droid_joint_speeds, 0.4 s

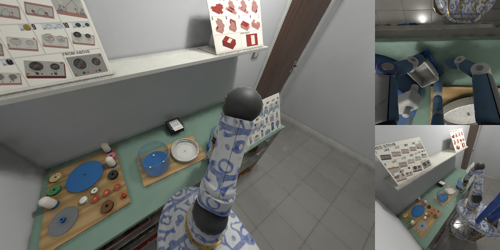R joints 53 28 8 133 -10 21 -97, 286 -234 890, -1 2 -100, 50 87 1, 45, tips 0 -34 147, 19 11 144, -30 19 146. Torso joints 593. Base. Camera 11 110 1622, 63 -36 -69, -50 -87 0

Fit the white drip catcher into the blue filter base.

[0.00, 0.00, 0.00, 0.00, 0.00, 0.00, 0.00, 0.65, 0.000, -0.027, 0.006, 0.006, 0.004, 0.000, -0.021, 0.027, 0.008, 0.000, 0.000, 0.000, 0.000]
